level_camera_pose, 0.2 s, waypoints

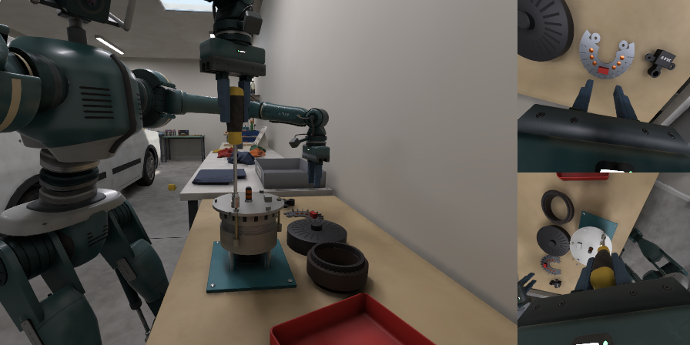R -45 -13 483, -1 100 2, -79 1 -61, 29. L 188 193 836, 0 100 0, -23 0 97, 38. Base. Camera 327, 0 19 98, 100 0 0
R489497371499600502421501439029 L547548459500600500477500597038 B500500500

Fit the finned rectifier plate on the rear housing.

R489490370500600502421501439000
